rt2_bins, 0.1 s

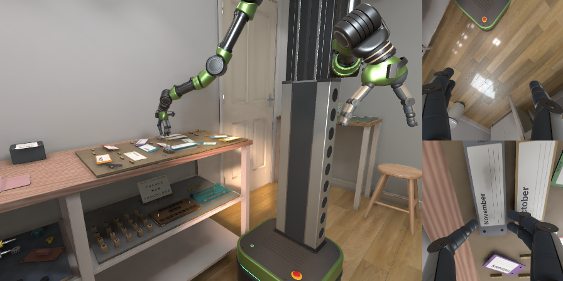R 363 -689 48, 0 0 -100, -1 100 0, 50, tips 0 -34 146, 12 33 147, -12 33 147. L 321 391 214, 0 0 -100, -58 82 0, 126, tips 0 75 145, 12 -74 147, -12 -74 147. Base. Camera 988 534 295, -62 -75 -22, -77 64 -3

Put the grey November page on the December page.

0 128 128 126 128 128 128 155 128 128 128 128 128 128 128 128 128 128 128 128 128 128 128 0 128 128 128 128 128 128 128 128 128 128 128 128
